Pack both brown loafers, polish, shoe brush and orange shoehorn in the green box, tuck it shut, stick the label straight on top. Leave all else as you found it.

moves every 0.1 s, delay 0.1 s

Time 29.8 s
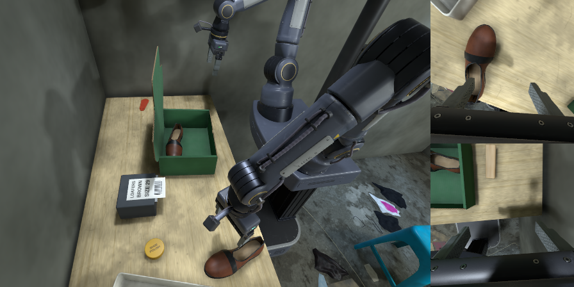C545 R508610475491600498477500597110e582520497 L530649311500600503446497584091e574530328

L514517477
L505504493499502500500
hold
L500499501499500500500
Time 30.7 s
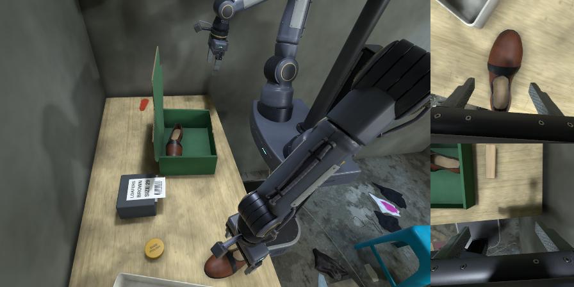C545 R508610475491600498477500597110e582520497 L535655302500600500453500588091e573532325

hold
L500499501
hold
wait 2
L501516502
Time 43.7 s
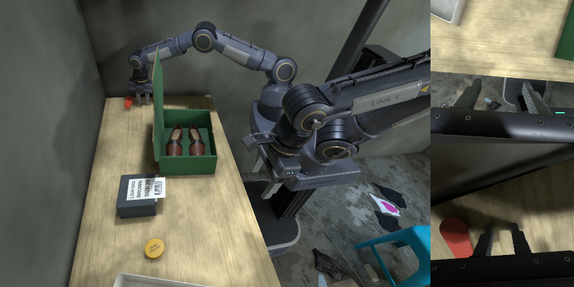C545 R427670480499600500600501501024e498578472 L542611330490599498476500597069e619521339

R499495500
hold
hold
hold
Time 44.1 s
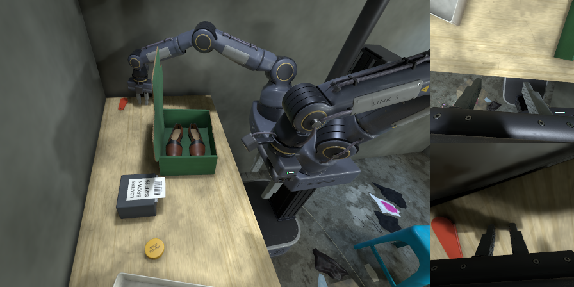C545 R427670480498600501600502501035e499577472 L542611330490599498477500597069e620521339

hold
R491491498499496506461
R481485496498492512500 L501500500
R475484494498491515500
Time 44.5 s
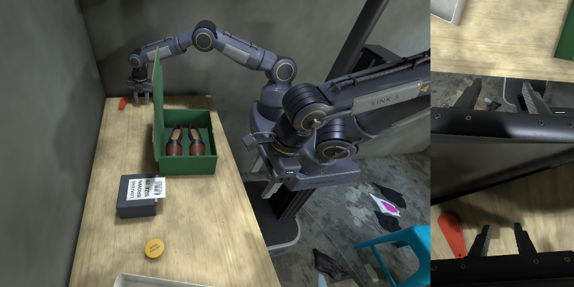C545 R422666479489599499599511507034e499574473 L542611330490599498477500597069e620521339

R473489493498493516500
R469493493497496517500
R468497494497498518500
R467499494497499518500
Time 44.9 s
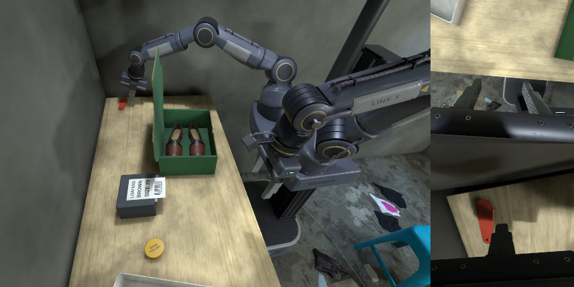C545 R409663476465594495593535513000e500574475 L542611330490599498477500597069e620521339

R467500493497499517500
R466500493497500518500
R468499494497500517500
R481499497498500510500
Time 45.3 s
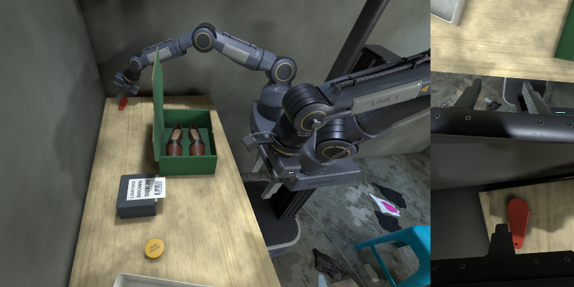C545 R394664474443582491581558512000e498580476 L542611330490599498477500597069e620521339

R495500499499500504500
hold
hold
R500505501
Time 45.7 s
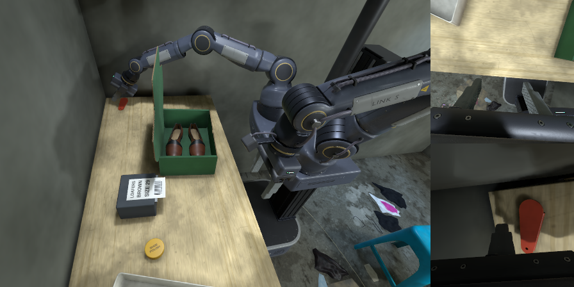C545 R393664474440580491579561512000e498581477 L542611330490599498477500597069e620521339

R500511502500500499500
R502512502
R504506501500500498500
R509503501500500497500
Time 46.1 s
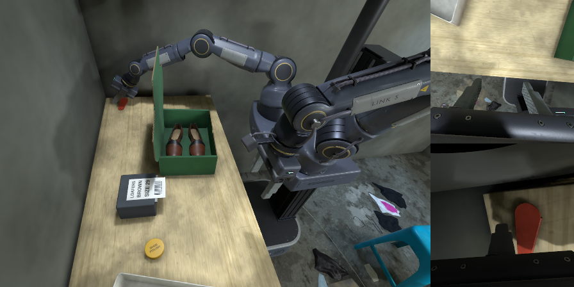C545 R393668474442581491580559512000e497585477 L542611330490599498477500597069e620521339

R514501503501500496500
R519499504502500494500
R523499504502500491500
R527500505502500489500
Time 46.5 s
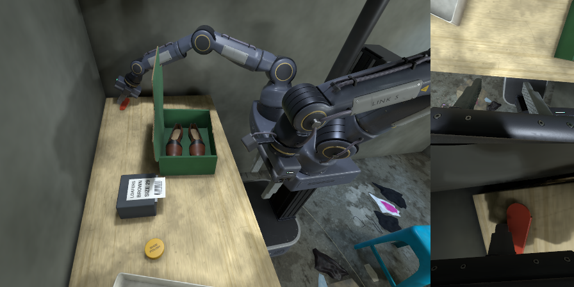C545 R400669475449586492585551513000e498579476 L542611330490599498477500597069e620521339

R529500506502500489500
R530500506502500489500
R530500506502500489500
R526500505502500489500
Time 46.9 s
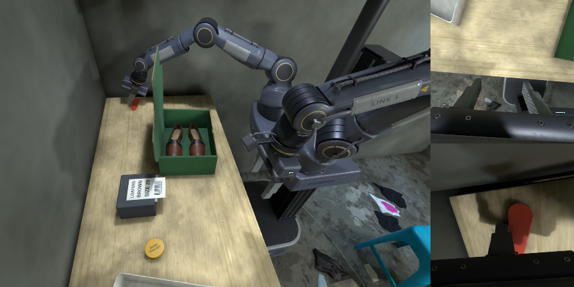C545 R413669477464593494592536514000e500572476 L542611330490599498477500597069e620521339

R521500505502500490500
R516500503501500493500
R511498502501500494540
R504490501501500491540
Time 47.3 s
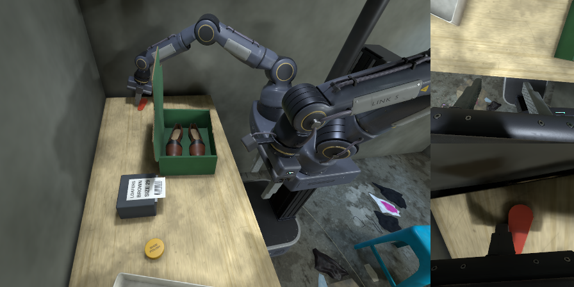C545 R420669479476597496596525514000e501571475 L542611330490599498477500597069e620521339

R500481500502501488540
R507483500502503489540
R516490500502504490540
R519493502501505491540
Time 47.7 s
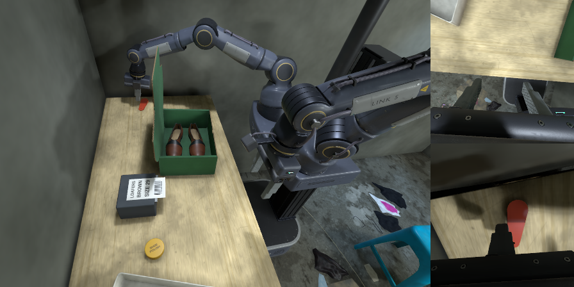C545 R423663479492600499599508511000e500574473 L542611330490599498477500597069e620521339

R518494502501505492540
R512496502501504495540
R505498501500501498540
R501499500500500499536
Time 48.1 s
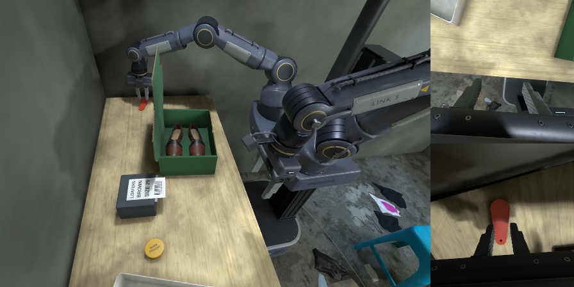C545 R428661479500600500600500506041e500572472 L542611330490599498477500597069e620521339

R500500500500500500500
hold
hold
hold
R501509499500502500500
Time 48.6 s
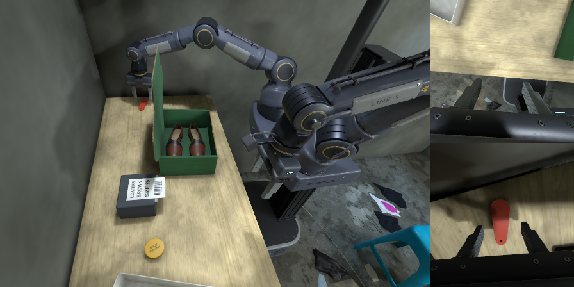C545 R428662479500600500600500506062e500573472 L542611330490599498477500597069e620521339

R500518498500504500500
R500519498500505500500
R500514499500505500500
R501508499
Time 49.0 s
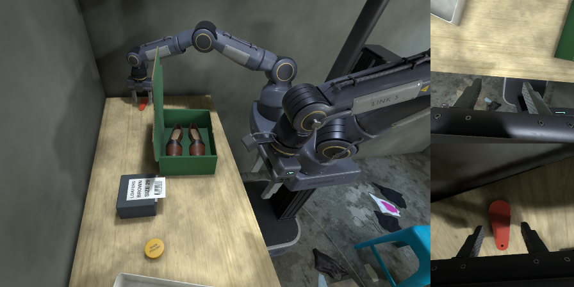C545 R427668478500600500600500500062e498578472 L542611330490599498477500597069e620521339

R501505500
R501502500
hold
hold
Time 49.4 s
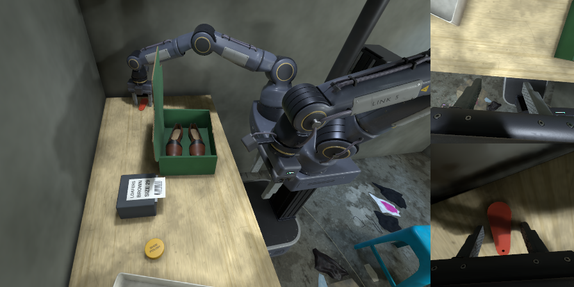C545 R427671478500600500600500499062e498579471 L542611330490599498477500597069e620521339

R501499500500500500462
hold
hold
hold
hold
